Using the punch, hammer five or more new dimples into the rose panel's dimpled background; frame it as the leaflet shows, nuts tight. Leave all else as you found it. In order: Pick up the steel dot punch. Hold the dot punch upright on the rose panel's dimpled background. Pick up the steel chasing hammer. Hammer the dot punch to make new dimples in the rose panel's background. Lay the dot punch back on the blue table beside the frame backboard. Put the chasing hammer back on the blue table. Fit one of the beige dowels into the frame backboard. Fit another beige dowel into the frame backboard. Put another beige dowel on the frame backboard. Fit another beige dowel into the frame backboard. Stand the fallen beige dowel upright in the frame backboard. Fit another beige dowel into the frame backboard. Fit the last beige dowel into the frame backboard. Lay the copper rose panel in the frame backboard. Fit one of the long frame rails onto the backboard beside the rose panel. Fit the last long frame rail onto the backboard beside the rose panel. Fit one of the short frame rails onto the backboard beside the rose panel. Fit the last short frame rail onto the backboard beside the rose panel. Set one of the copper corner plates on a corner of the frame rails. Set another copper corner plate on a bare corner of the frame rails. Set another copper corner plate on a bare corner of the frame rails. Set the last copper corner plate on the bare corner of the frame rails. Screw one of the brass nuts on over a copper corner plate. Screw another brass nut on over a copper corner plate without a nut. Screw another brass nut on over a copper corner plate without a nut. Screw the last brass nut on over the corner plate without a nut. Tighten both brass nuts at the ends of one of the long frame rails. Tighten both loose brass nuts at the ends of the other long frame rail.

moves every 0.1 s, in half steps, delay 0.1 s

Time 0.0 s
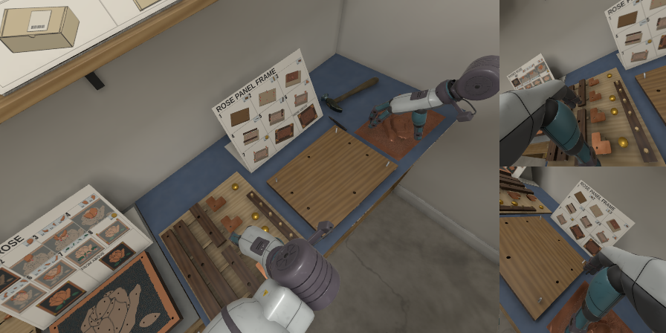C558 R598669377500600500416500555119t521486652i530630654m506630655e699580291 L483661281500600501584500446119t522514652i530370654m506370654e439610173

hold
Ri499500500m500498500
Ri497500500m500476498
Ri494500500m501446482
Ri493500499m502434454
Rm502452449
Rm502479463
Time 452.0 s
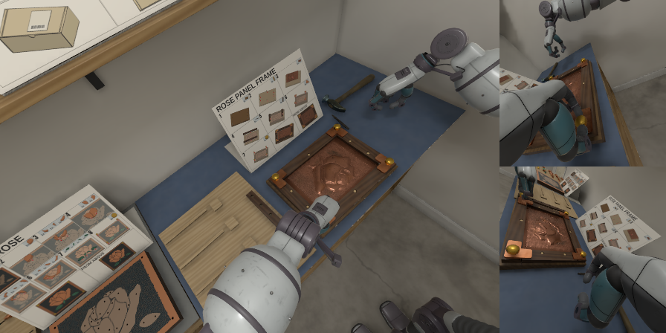C558 R601676408500600500400500503011t524536633i526581635m508554593e687650321 L528689308503600505441505419010t524462632i526421635m509445579e451593198

L500500500
hold
L500502500
L500504500
L500508500
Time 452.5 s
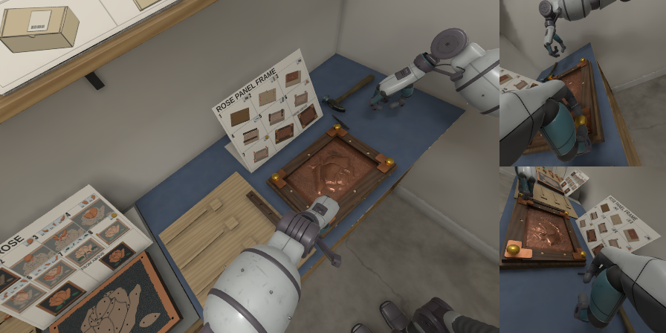C558 R602676408500600500400500503011t524536633i526581635m508554593e687650321 L528690308503600504441505419010t524462632i526421635m509445579e451593198

L500508500500502500500
L501504502500516500500
L501502502500530500500e493468535
L500502500500540500500e494458549
L500502500500546500500
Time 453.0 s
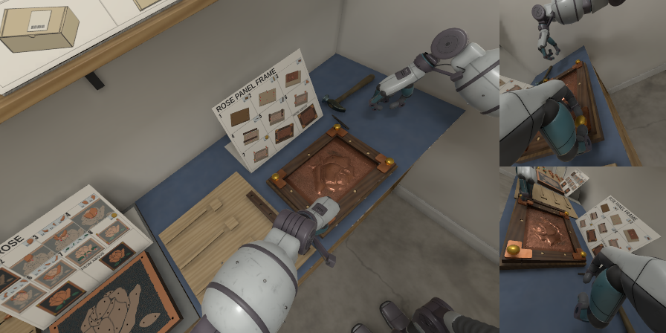C558 R601676408500600500400500503011t524536633i526581635m508554593e687650321 L528691308504600504430505429009t525462632i526420635m509445579e450588205

L498502501500552500500e503488545
L500502500498556501500
L501500502498562501500
L501502502499574498500e518522561
L501502502499586498500
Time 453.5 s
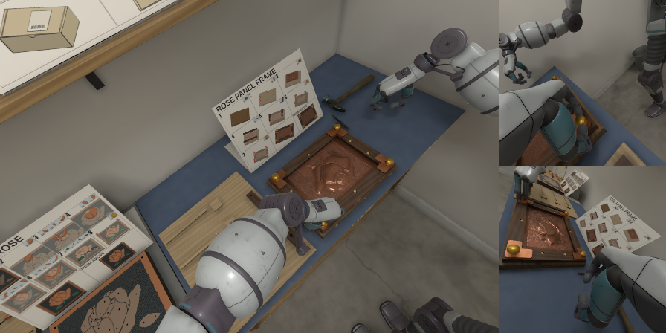C558 R602676408500600500400500503011t524536633i526581635m508554593e687650321 L528691308504600502403505474009t525462632i526420635m509445579e453589217

L504500502498594501500e531512596
L503502500497596502500
L503500500497594502500e540500605
L503502500498594501500
L502500499500596503500e543490600
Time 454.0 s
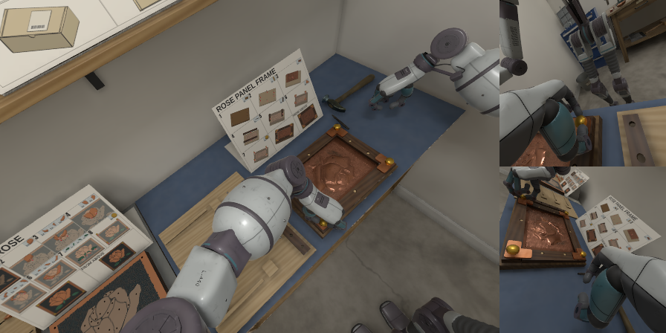C558 R602676408500600500400500503011t524536633i526581635m508554593e687650321 L529691308505600498418506557009t525462632i526421635m509445579e462592242

L503500498498596504500
L503502498499594506500e545482586
L502500499499594506500
L502500499501596504500e542476568
L502500499500592503500
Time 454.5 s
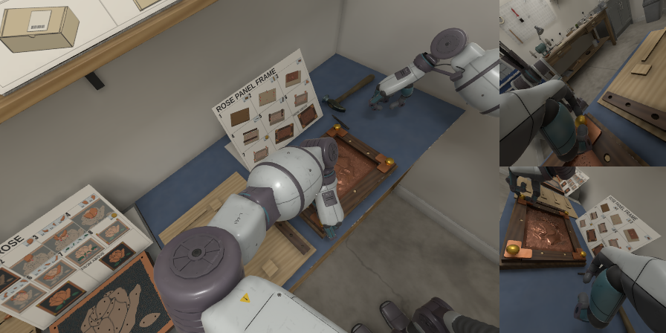C558 R602676408500600500400500503011t524536633i526581635m508554593e687650321 L529691308501600495492505600009t525462633i526421635m509445579e472587262

L502498499500562503500
L502498499501526504500
L500494500
L500492500
L500492500t499494498i501506498
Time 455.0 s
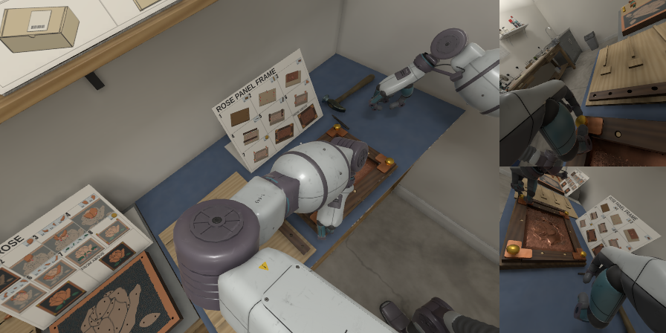C558 R601676408500600500400500503011t524536633i526581635m508554593e687650321 L529690307498600495529505596009t525463633i526421635m509445579e475584267

Lt499495498i500504499
Lt499497499i500502500
Lt499498499i500501500m500500501
R498500494500502500500t500498500i500501500
R493498453501512502500i500502500 Lt500499500i500501500
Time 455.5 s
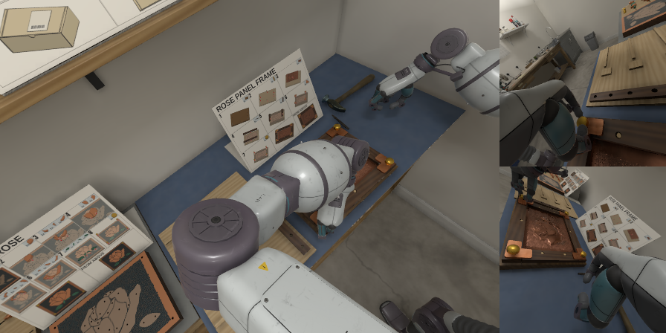C558 R601676408500600500400500503012t524535633i526581635m508554593e687650321 L529689307498600496529505596009t524462633i526422635m509445579e475584267

R489496407501524502500 L500500500500496500500t501500500i500500499m500500499
R486498379501532504500 L500504497500462500500t501501500i500499500m500500499e488510484
R485500375501534504500e530556392 L500510497500420500500t500502500
R483510376501532504500e521552386 L497510500502398499500t500502500i500498500
R481514383501532504500e513546386 L495506504502392499500t500502500i500498500
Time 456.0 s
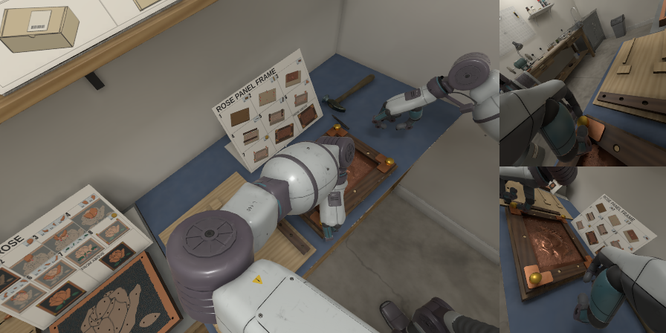C558 R598677378497600502405497530014t524534633i526583635m508554593e696664295 L530690307500600495481504598012t524464633i526420635m509445579e471588260

R485528402500526503500e509538397 L494504502500392497500t501502500
R490542425498518501500e503530413 L497502500500392497500
R496532461498510501500 L497500502502392499500e449510393
R499514488 L497498502502392499500
L496500501503392498500e457498383
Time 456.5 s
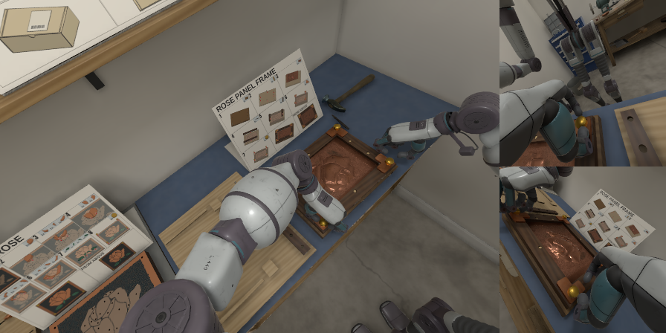C558 R595684362495600502411495545014t524534633i526583635m508554593e697670277 L529691308503600497407503536014t525466633i526419635m509445579e458591235

L496500501503394498500t500499500m500501503
L496498501503404498500e470486401
L498500497503414498500i500499500m500501505
L499500498503428498500m500500506e482466449
L500498500503458498500t499500500m500500508
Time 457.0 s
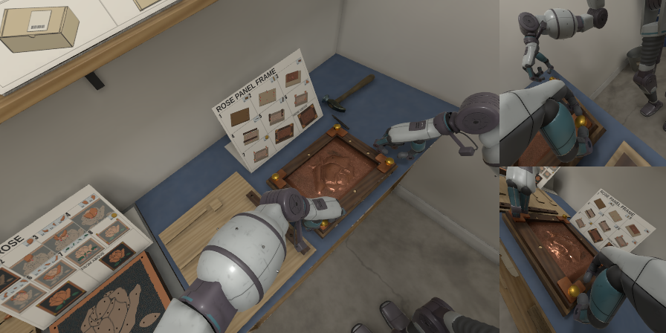C558 R595684362495600502411495544014t524534633i526583635m508554593e697670277 L528691308503600501411504455013t525466633i526418635m509446584e451586213

hold
Lm500500504
hold
hold
Lt500501500
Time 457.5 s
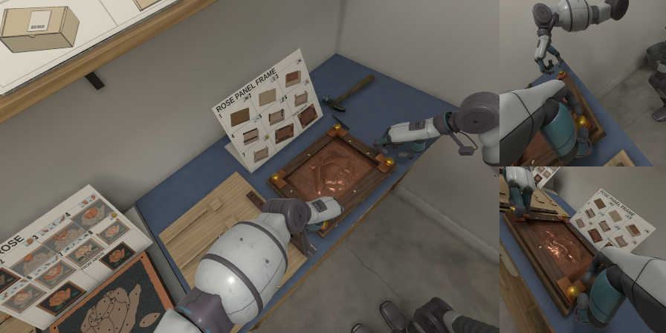C558 R595684362495600502411495544014t524534633i526583635m508554593e697670277 L528691308504600502414505450014t524466633i526418635m509446591e451585212

hold
L500498503
hold
Lm500500501
Lm500500502
hold
R497510492
R493526483
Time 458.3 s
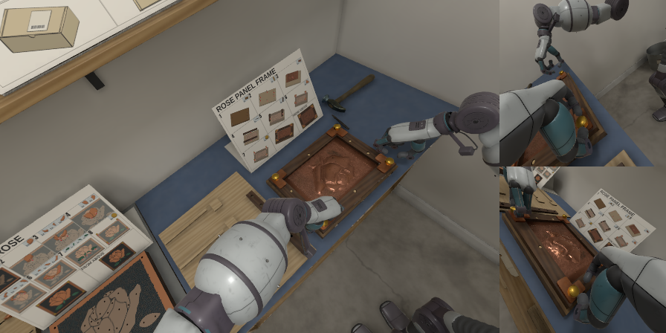C558 R595684362495600502411495544014t524534633i526583635m508554593e697670276 L528690309504600503414505450015t524467633i526418635m509446593e451585212

R491534481
R496530491502500499500
R499520498502488499500 L500500500500488500500
R498510501500470500500 L499502498500470500500
R500500503501458502500 L499500498500458500500e496502468
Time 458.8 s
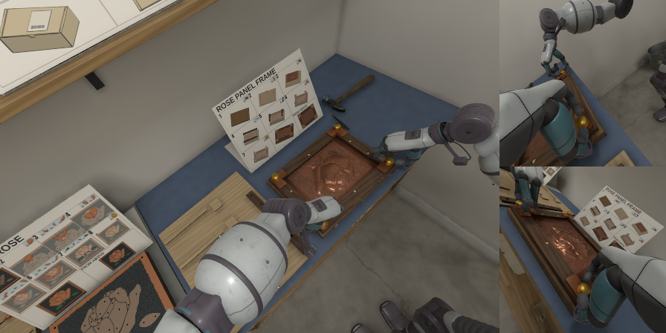C558 R594691359496600502408496538014t524534633i526583635m508554593e699669277 L528691309504600503417505444015t524467633i526418635m509446593e450583211

R500498503498454501500e519474556 L500500497502454499500e501534447
R499500498498454501500 L500502497502454499500e507556438
R497500500500452500500 L499502496501452502500t500499500
R497500500500448500500 L499500498501448502500
R500498503497446500500 L497500500503444500500
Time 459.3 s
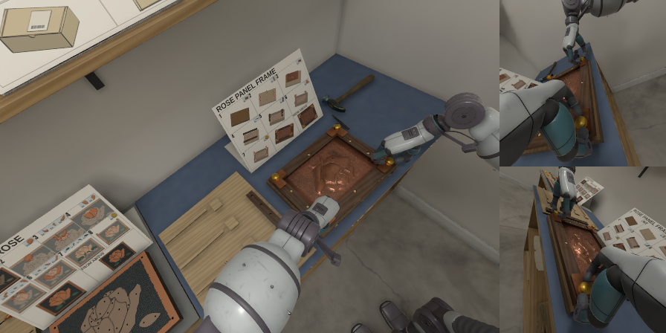C558 R593691359495600501400495496014t524534633i526583635m508554593e703662292 L528691308503600504449505414014t524467633i526418635m509446593e452596197

R498500501497444500500e484476563 L499502498501444502500
R497500500498436501500 L499500498501436502500i499500501
R497500500499422498500 L499500498501422502500
R497498500499412498500e447468586 L499502498501410502500e541588502
R497498500499404498500 L499502498501402504500
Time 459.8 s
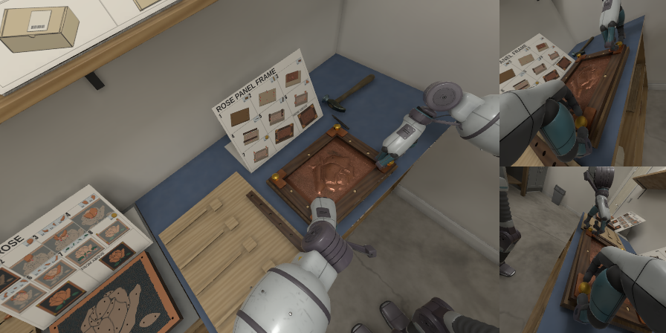C558 R593691359496600498422496438014t524534633i526583635m508554593e695654312 L528690308501600505509505401014t524466633i526418636m509446593e460616191

R499500498499400498500t500501500i500499500 L500500497501400504500i500502499e560600548
R497498500499428498500i500496500 L500500497501430504500i501505500
R497498500i500495500e482478533 L502500499500472503500i500501500
R499500498499526498500i500495500e532486504 L502502499498526504500t500497499i500501499m500500499
R501498502499574498500t500502499i500499499m500500499 L500500500498574504500t500495499i500502498m500500496
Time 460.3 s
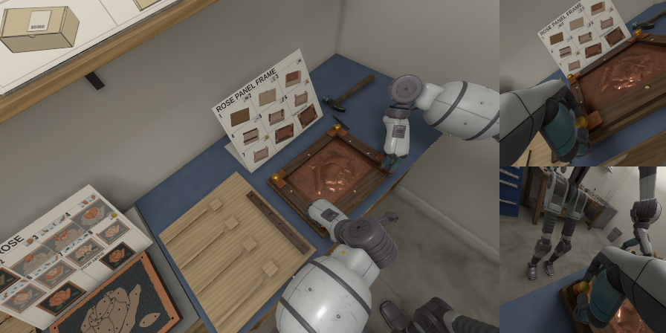C558 R593691359498600496467496406012t524534633i526579635m508554593e689648324 L527691308498600505561506421013t524466633i526420635m509446593e467628196

R504498502500596500500t500505498i500498498m500500497 L498498501498594501500t501494498i501504498e444406457
R504500502500596500500t501507498i501496498m500499496 L498498501500594497500m500500496
R504500502500590503500m500500496 L497500502500590497500t500494498i500504499m500500496
R501500502500578503500i501495499m500500496 L497500502500578497500i500504499m500500496e463418510
R501500502501566502500m500500496 L497498502500566497500m500500496
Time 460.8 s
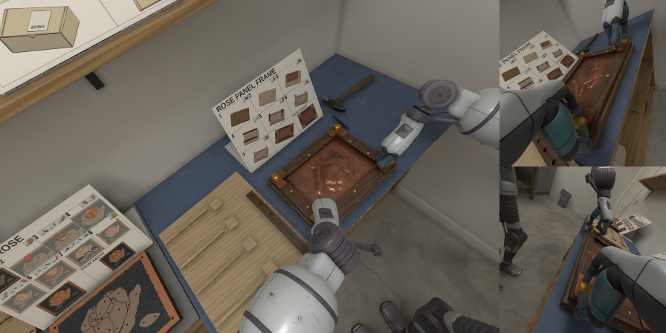C558 R593691359497600498409496460009t524537633i526578635m509554588e706653306 L528691308499600505483505402009t525464633i526422634m509446586e455605192

R501500502501560502500t501506498m500500496e526526434 L497500502498560497500m500500496
R502500499502558503500m500500496 L498500504498556497500m500500496
R502500499501554502500 L498500504499552498500m500500496
R500500500503548500500m500500496 L498498504499548498500m500499497
R500500500503546500500 L496500505499546498500
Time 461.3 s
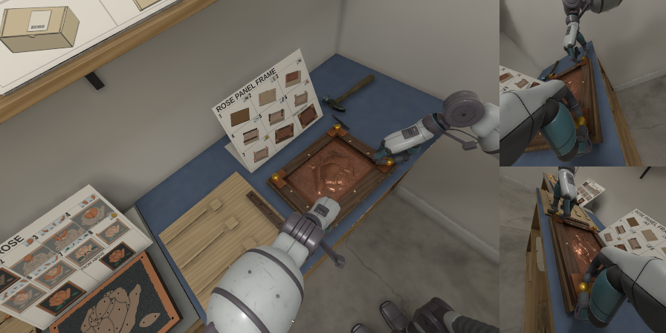C558 R594691359495600500401495512009t523537633i527578635m509554583e710660291 L528691308502600505436505423009t525463633i526422634m509446580e450589204

R500500500500546500500e482532439 L496500505499546498500
R500500500500548500500m500501498 L499500506497548500500e505508531
R500500500502558499500 L499500506497558500500e514550519
R502502499502570499500 L501500504499570498500e520560530
R502500499502576499500 L502498503499578498500
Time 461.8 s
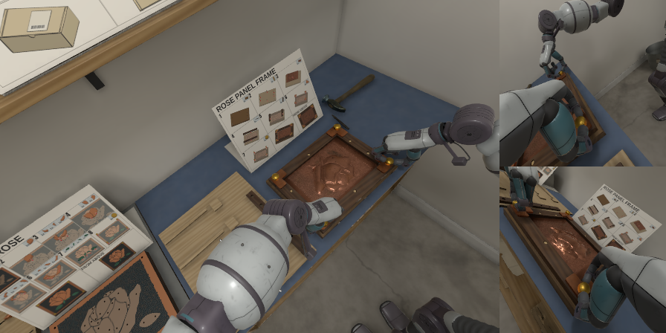C558 R594691359496600502418495557009t523537633i527578635m509555579e700670272 L528691308504600503408505462010t525463633i526422635m509445579e453593211

R502500499502582499500 L504500505499584498500
R500502497500588497500e379544405 L505500504498590501500e527512594
R500502497500594497500e383530432 L505500504498594501500
R500500497502598496500e371522443 L505500504498598501500
R500500497502602496500 L507500502497600502500
